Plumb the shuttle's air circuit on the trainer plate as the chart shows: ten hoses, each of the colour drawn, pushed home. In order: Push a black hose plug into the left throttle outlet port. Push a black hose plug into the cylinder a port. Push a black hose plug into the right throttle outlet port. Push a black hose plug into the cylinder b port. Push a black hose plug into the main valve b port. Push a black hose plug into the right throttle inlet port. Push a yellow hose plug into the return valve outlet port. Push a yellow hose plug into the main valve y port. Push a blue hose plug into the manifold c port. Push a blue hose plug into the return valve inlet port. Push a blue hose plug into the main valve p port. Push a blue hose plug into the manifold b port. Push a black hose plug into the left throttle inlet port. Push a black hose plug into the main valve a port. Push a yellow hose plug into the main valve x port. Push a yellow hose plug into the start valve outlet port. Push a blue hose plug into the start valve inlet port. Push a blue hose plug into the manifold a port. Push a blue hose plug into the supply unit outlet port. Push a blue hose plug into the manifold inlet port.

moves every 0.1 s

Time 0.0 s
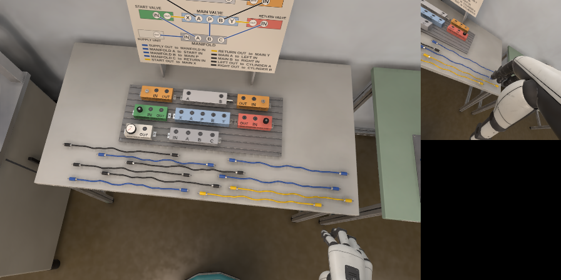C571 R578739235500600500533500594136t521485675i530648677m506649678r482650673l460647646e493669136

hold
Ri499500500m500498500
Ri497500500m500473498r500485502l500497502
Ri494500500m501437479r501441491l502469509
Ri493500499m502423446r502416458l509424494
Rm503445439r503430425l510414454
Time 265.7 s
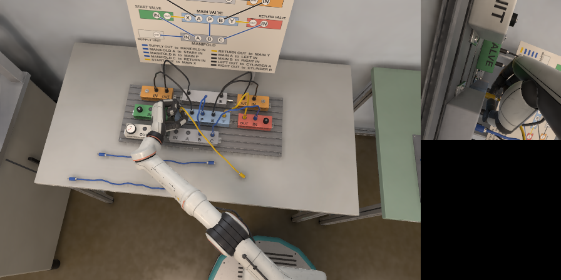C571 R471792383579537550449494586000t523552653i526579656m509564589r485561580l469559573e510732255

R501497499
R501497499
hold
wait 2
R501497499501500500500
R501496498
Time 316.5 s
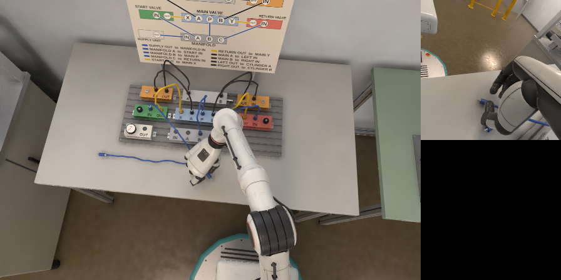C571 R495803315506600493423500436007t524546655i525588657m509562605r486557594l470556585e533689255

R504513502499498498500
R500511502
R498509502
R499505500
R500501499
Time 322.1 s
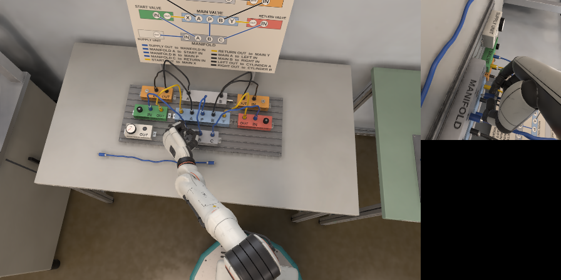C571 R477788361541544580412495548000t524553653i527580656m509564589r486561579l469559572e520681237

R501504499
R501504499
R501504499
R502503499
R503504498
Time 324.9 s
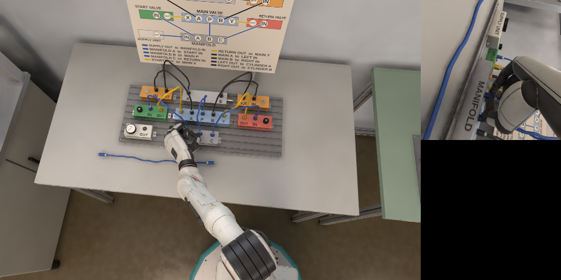C571 R478792361541543581413492548001t524550654i526584656m509562598r486559587l469557580e519683240

Rt500494502i499505501m500500503r500500503l500500502
Rt500498500i500501500m500500503r500500503
Rm500499505r500500503l500500502
R499496494t500501500m500500503r500500503l501500502
R494490486t500501500m500501502r500500503
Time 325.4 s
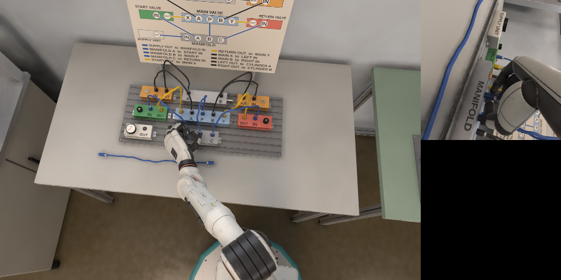C571 R477792360541543580413492548008t524545655i525588657m509561604r486558592l469557582e519683239

R488485480499501502500r500499502
R481486478497502505500l500499501
R475490483495505509500
R469496488492509515500
R466499492490511519500l501500501
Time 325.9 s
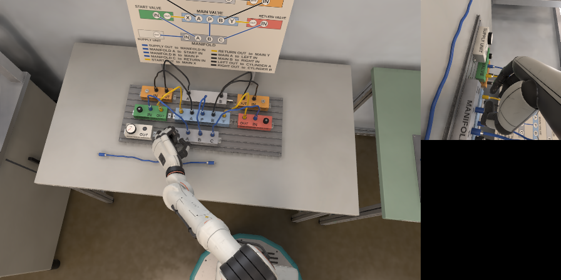C571 R465787351539555574419483556008t524546655i525588657m509562605r486557594l469556584e517680232

R465501493489511520500
R465501494489511521500
R465501494489511522500
R466500494488511522500
R468501494488510522500
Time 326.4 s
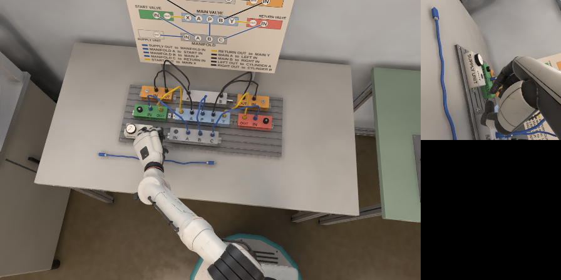C571 R445790347526582551443470577008t524546655i525588657m509562605r486557594l470556585e511683233

R469501494488510522500
R470502494488511521500
R470502495488511521500
R470502495488511521500
R470503494488510521500
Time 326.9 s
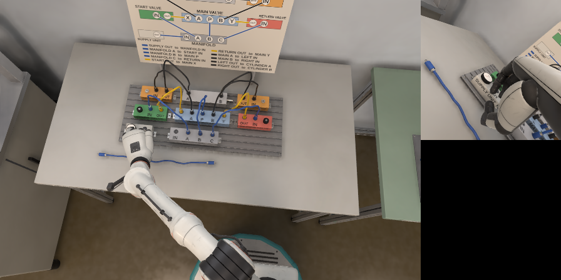C571 R426793343498596528473472592008t524546655i525588657m509562605r486557594l470556585e507686235

R470503494487510521500
R471504494487511520500
R471504494487511520500
R472505494487510520500
R476503495489509518500
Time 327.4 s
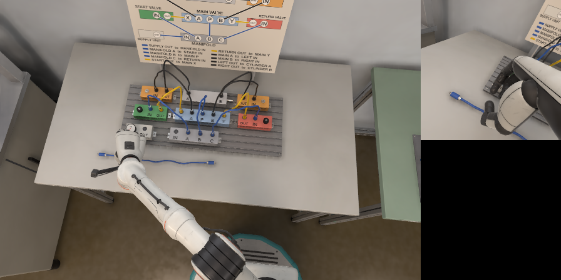C571 R407796339464593508501492600008t524546655i525588657m509562605r486557594l470556585e502691239

R480503495490508514500
R484502496492506511500
R491501497496504507500
R497499499
R500499499500500501500
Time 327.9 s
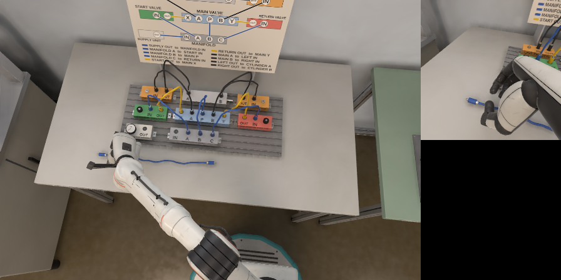C571 R399797337449586502512504599008t524546655i525588657m509562605r486557594l470556585e500694241

hold
hold
R492503500
R482508501
R477511501
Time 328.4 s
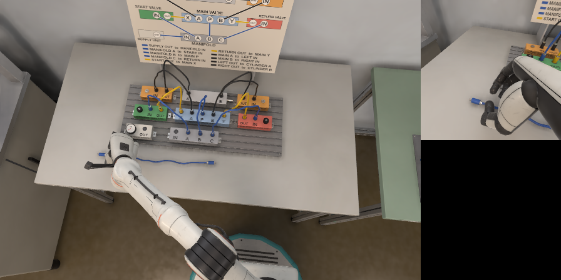C571 R395799338449586502511505599008t524546655i525588657m509562605r486557594l470556585e497697242

R478510501500499500500
R485510500
R492510499
R497509499
R499510499
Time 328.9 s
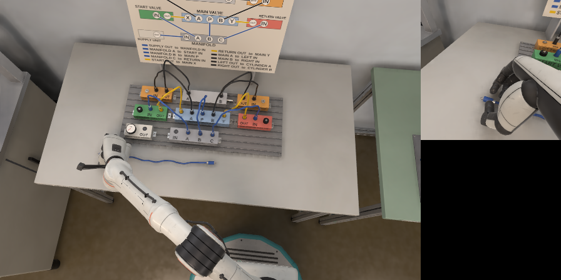C571 R387805338449586501510505599008t524546655i525588657m509562605r486557594l470556585e492704244

R500510499
R501509499
R501505499
hold
hold
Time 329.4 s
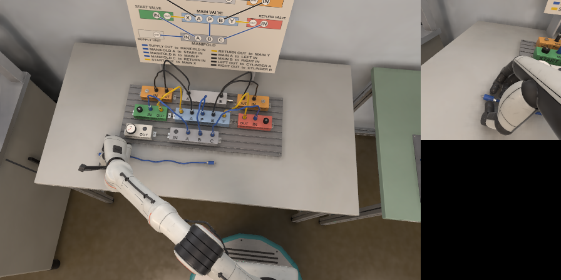C571 R387808338449586502510504599007t524546655i525587655m509562605r486557594l470556585e491705245

Rt500504500i500497501
hold
Rt500504500i500496501
Rt500503500i500496501
Rt500503500i500496501
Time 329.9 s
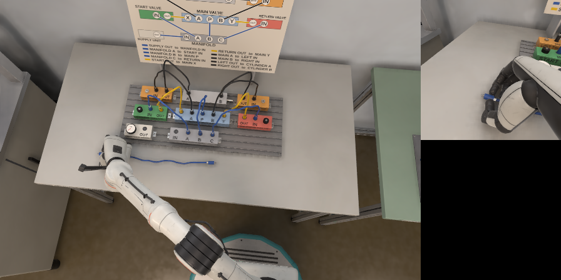C571 R387808338449586502510504599001t525550655i526583656m509562605r486557594l470556585e491705245

Rt500503500i500496501
Rt500502498i500497499l500500499
Rt501511494i502490494m500500496r500501496l500500497
Rt503519489i504482489r500500496l501500496
Rt503521489i504481489m500500495r500500496l501501496
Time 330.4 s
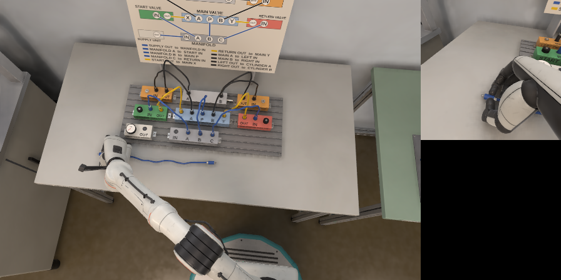C571 R387809338449586502510504599000t525553653i529580655m509562602r486557591l470556582e491705245

Ri501480489m500500495r500500496l501501496
Rr500500496
Rm500500496r500501496l500501497
Rm500500496r500501496l500501497
hold
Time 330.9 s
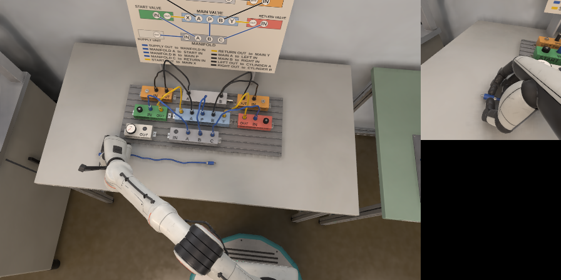C571 R387809338449586502510504599000t525553653i528580655m509562595r486558585l470558577e491705245

R502499499m500500496r499501496l500501497
R502491499
R501480499t503521489m500501497r499501497l500501497
R500469498501499499500t503519490i501482489m500501497r500502498l500501498
R501461496504497494500t503515493i501486492m500501497r500502498l500501498
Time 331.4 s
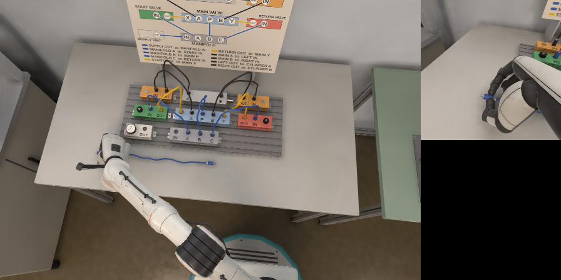C571 R387801338449586502510504599000t525553654i529580656m509563590r486559580l469559573e492702243

R501454495507495488500t502510495i499490494m500501497r500502498l500501498
R502450495509493484500t502510495m500501499r499502498l500500499
R505452497511491480500t503512494i500489493r499501500
R509461501511491478500t503514493i502487492m500500501l501500501
R512470504510492477500t503517492i502485491
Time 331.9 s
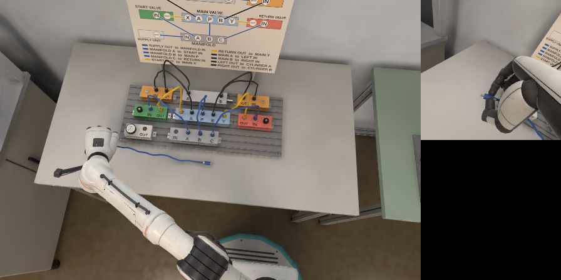C571 R390780337473596511497488599000t525553654i527580656m509564588r485561578l468560571e493697237

R515478507509492476500t503519491i503483490l501500501
R517485509509493475500t504521489i504481488
R518492510508494475500
R519498512507495474500t503522489i504479488
R521502513507495474500
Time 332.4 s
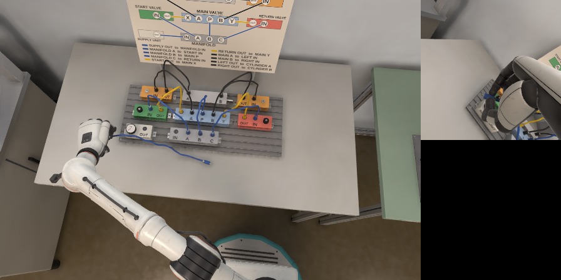C571 R402771343519595526474479594000t525553654i526580656m509564588r485561579l468560572e488703238

R523506514506496473500
R524509516506497473500
R524513517505498473500
R526516517504499473500
R527519518504499473500
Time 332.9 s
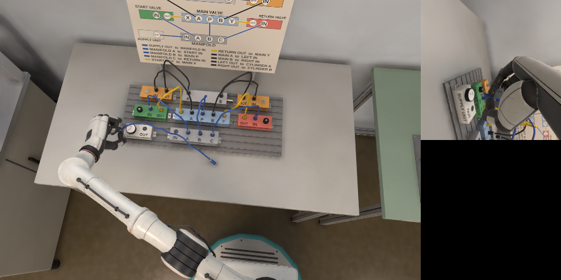C571 R417776353559572535461488591000t525553654i527580656m509564588r485561579l468560572e481717243

R527520519504500474500
R525520517503501477500
R522517515503501481500
R518514511502501485500
R512508506502501491500
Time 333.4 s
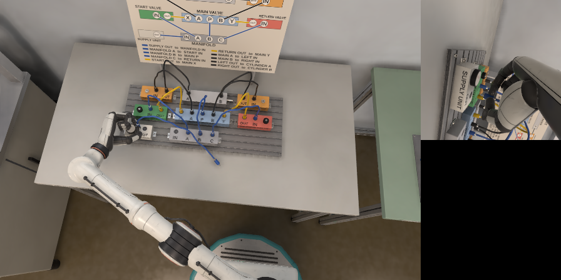C571 R430784362582544536459500591000t525553654i527580656m509564588r485561579l468560572e476735249

R506503502
Rt503518491i502482489
R501499498500500499500t502513494i501485492m500501498r500501498l500500499
Rt502509496i500489494
Rm500501500
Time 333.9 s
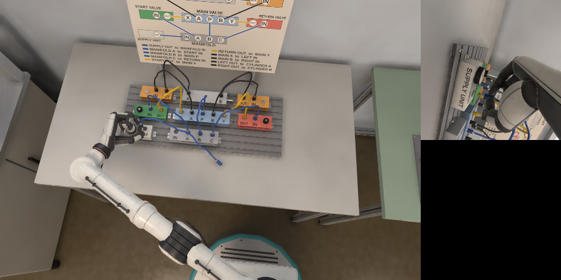C571 R431785363584540537460500592000t525553655i526580656m509565587r485562578l468560571e476738249

R501499499t502510495m500500501r500500501
Rt501510496i502490495m500499502r500500501l501500501
hold
hold
hold
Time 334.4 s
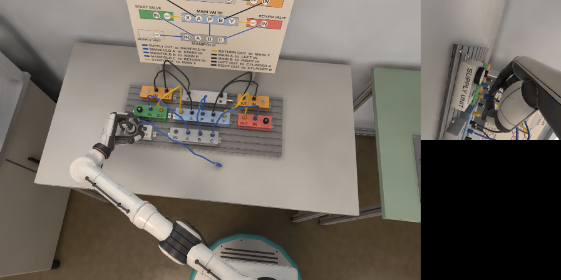C571 R431785363584540537460501592000t525553655i526580657m509564589r485562579l468560572e476738249

hold
hold
hold
R503501499500500502500
R505504499501500504500
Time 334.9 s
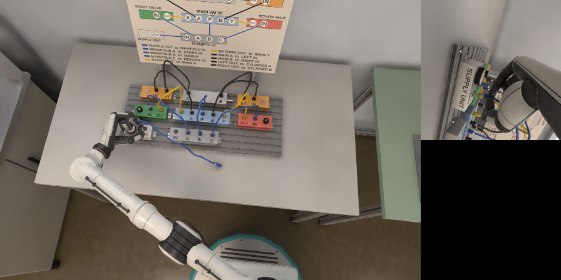C571 R431785363584540537460500592000t525553655i526580657m509564589r485562579l468560572e476737249

R506505499501500504500
R504505499t501511495i502489493
R503505499500500501500t501510495i502489494
R501505499500500501500i502490494
R501504499t502509496
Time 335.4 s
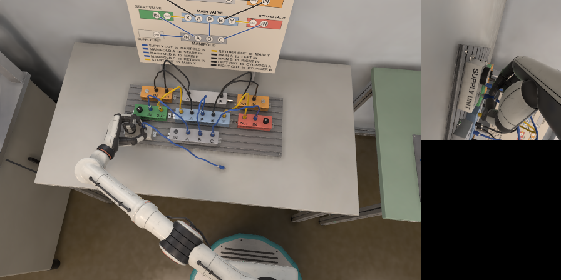C571 R433789363582544537460498592000t525553655i526580656m509564589r485562579l468560572e477733249

R501504499
R501504499
R501505499t501511495i502489494
R501506499t502513494i503487492
R502508498t502515493i503485491
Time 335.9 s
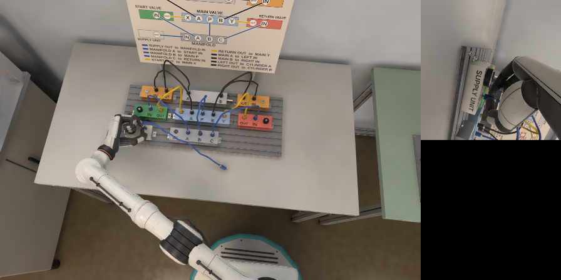C571 R433791363582544537460497591000t524553655i526580656m509564589r485562579l468560572e477735249

R502510497t504517491i504482489
R502511496t504519490i504480488
R503512497t505522489i505478486
R503513497t505521489
Rt505522488i505478487
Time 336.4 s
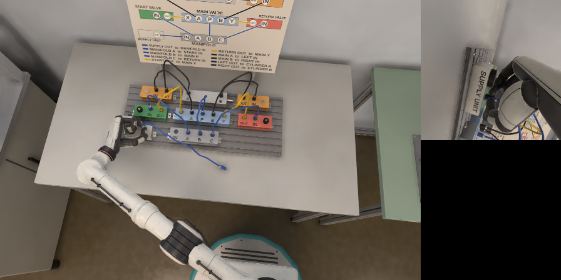C571 R433793363582544538460497591000t523554654i526580657m509564589r485562579l468560572e477735249

hold
hold
hold
hold
hold
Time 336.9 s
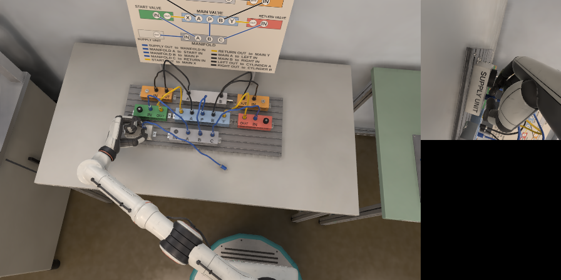C571 R433793363581544538460497591000t523554654i526580657m509564589r485562579l468560572e477735249

R502505497
R502502498
R501499499500500500500
R501497499
hold
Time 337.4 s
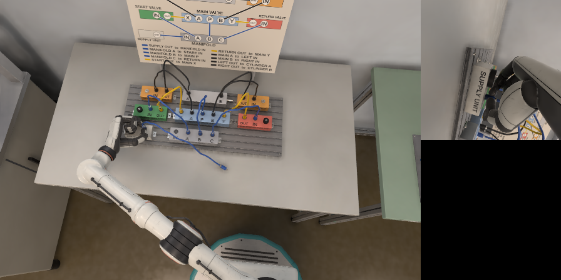C571 R433793363581544538460497591000t524554655i526580657m509564589r485562579l468560572e477735249

Rt503520488i504480487
Rt503516491i504484490m500501499r500500499l501500499
Rt502512494i502488493m500501498r500501498
Rt501510494i500489493r500500499
Rt502513493i499486492m500499500
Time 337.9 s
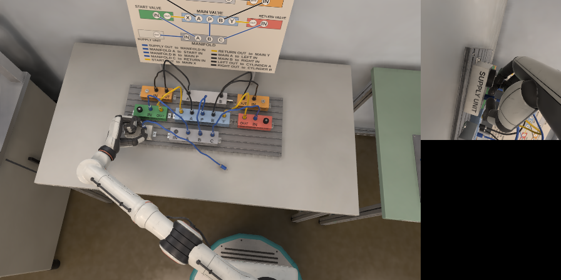C571 R433793363582544538460497591000t523553655i527580657m509565587r486562578l468560571e477735249

Rt503512494i502488493l500500501
Rt502510495i501490494m500500501
Rl501500501
Rm500500501
Rr500500501
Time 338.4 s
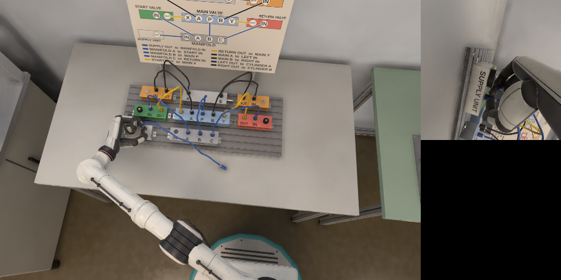C571 R433793363582544538460497591000t524553654i526580657m509564588r486562578l468560571e477735249

R501498499
Rt502508496i502492495
Rt501503499i501497499r500500499
Rt500499500i500501500l500500499
hold
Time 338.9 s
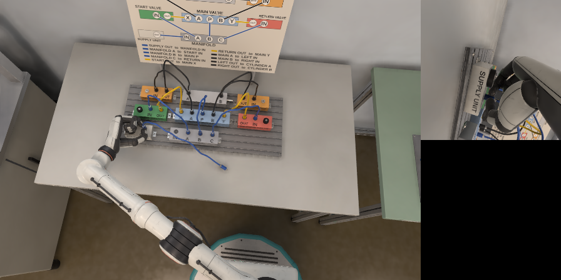C571 R433792363582544538460497591000t524552655i526581657m509564589r486562579l469560572e477735249

Rt499498500i499502500
Rt500498500i500502500
Rt500495500i499506500m500500502r500499502l501499502
Rt500495500m500499508r500496504l501499504
Rm500499508r500497508l501497508
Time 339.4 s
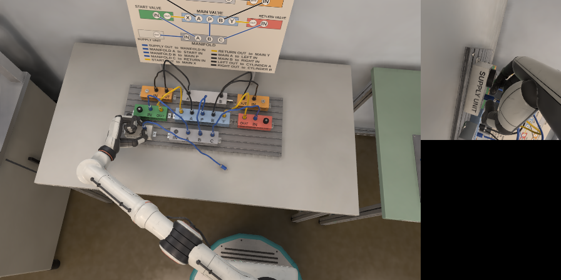C571 R433792363582544538460497591005t524548655i525585657m509564590r486561580l468559572e477735249

Rt501499500m500500508r500498505l501498505
R501498498m500500503r500499509l502496505
R497495496501499501500m500500503r500499507l501498504
R492492494501498501500m500500503r500500506l501498504
R487486489501496499500
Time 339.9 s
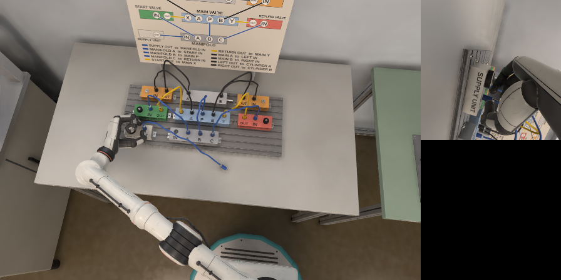C571 R431791362581544539458496591008t524546655i525588657m509563600r486557592l470555582e477733249

R484482485500492498500m500500503r500500502l500500502
R490483484499487494500m499500503l500501502
R500486485497484491500
R507489485496482490500i500499499m500500502
R510488485495481491500m500499502
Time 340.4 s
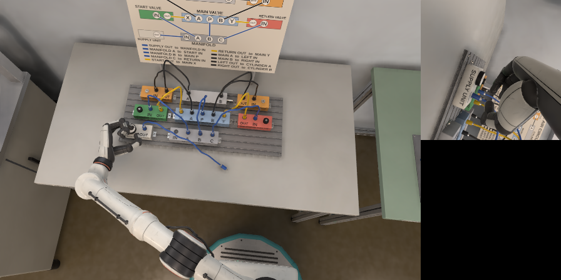C571 R426783355574535557437505578008t524546655i525588657m509562603r486557594l470555584e481713241

R513488485495479492500
R515485484494478493500
R518484482493477495500
R520482481492476497500
R522482482491476499500
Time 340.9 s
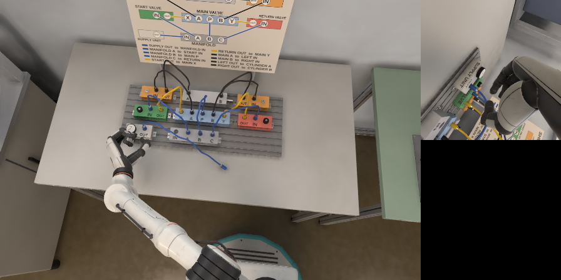C571 R433775347547534581412521542007t524546655i525588656m509561605r486557594l470555584e502687231

R523482482490476500500
R526483483488477501500
R528485484488479501500
R528488487489481502500
R528492488488483501500
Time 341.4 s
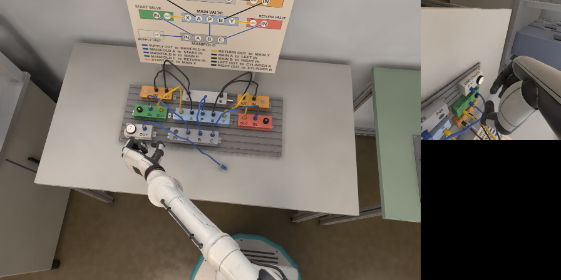C571 R443768338509550586403525496007t524546655i525588656m509561605r486557594l470555584e528672219

R529496490487484500500
R533501491486485498500
R535501492485485497500
R536502493484486496500
R537504495484486494500
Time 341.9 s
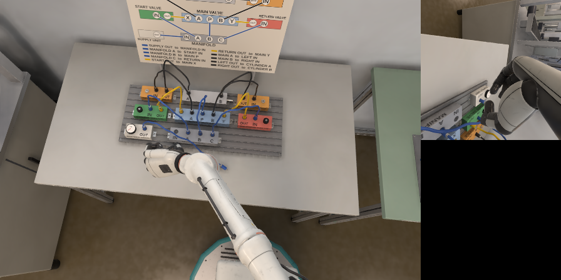C571 R458768330487570571411522461007t524546655i525588656m509561605r486557594l470555584e537670217

R539508496483486493500
R541511498481486492500
R543514500480486490500
R543518502480485489500
R544522503480485489500
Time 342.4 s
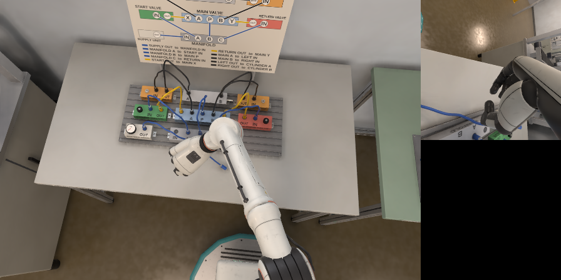C571 R480776326483591538430516431007t524546655i525588656m509561605r486557594l470555584e537676234

R545525504481485489500
R541525505483486489500
R537524504485487490500
R529520504488490492500
R522515503492493493500
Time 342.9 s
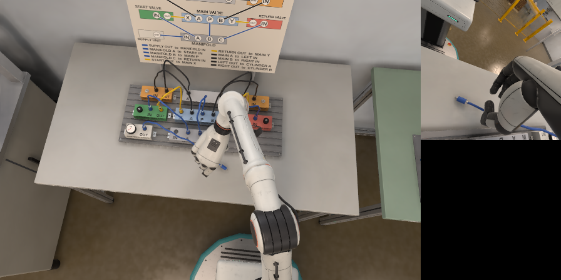C571 R501789326492600506452502412007t524546655i525588656m509561605r486557594l470555584e535691257

R511508502
R504503501499499498500
hold
hold
hold
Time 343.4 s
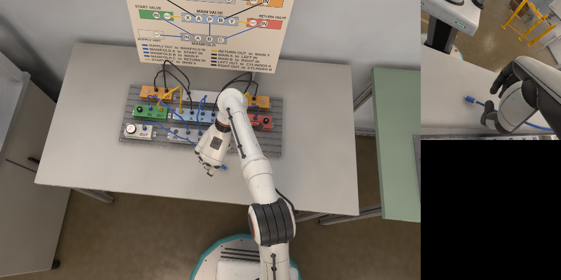C571 R504792326496600502455500411007t524546655i525588656m509561605r486557594l470555584e535694260

R501500499
R506506497500501500500
R511514494500502499500
R514519493500502499500
R513519493499502499500
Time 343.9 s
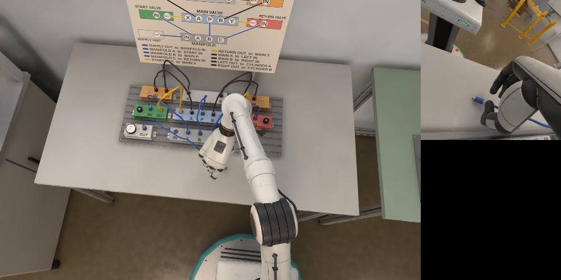C571 R508797324498600502453501412007t524546655i525588656m509561605r486557594l470555584e536694260

R509516495
R505513497500501499500
R501511499
R499510500
R497509501
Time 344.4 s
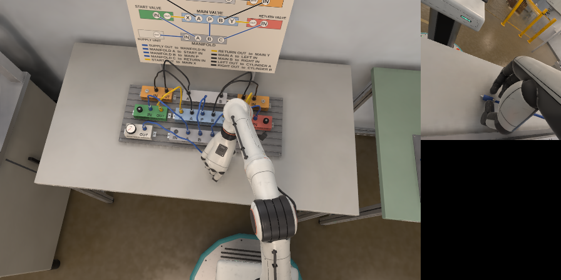C571 R510806323499600501451500413007t524546655i525588656m509561605r486557594l470555584e536696263

R497507501
R499504500
hold
hold
Rt500502500i500497500
Rt500505500i501495500
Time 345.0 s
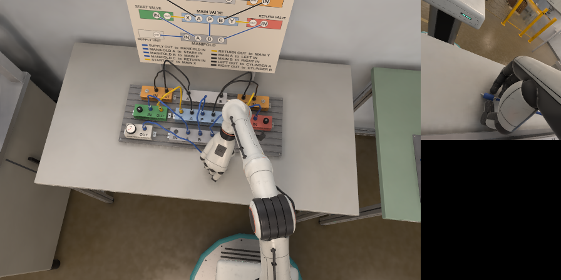C571 R509808324499600501451500413006t525547655i525587657m509561605r486557594l470555584e536697264

hold
Rt500504500i501495500
Ri500498500
Rt501506496i501492496m500500499r500500498l500501499
Rt502514492i503485491m500500496r500500496l501501496
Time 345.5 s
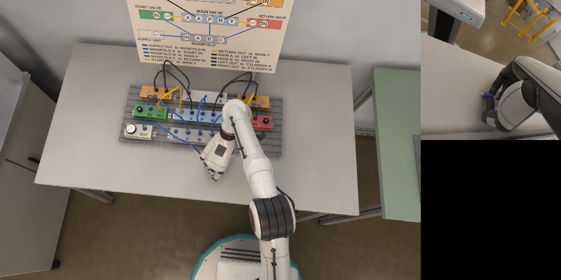C571 R509808324499600501451500413000t525551655i526583657m509561605r486557594l470555584e536697264

Rt503520488i504479486m500500495r500500496
Rt503521489i504478487m500500495r500500496l501501496
Ri503479488m500500495r500500496l501501496
Rm500500496r500500496
Rm500500496r499501496l500501497
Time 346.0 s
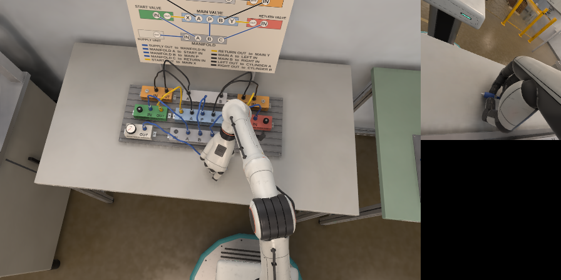C571 R509808324499600501451500413000t525553652i526581655m509561597r486557587l470557578e536697264

Rm500500496r499501496l500501497
R501498499m500500496r500501496l500501497
R501491499m500501496r500501496l500501497
R499483498
R493476495502503499500m500502498r499502498l500501498
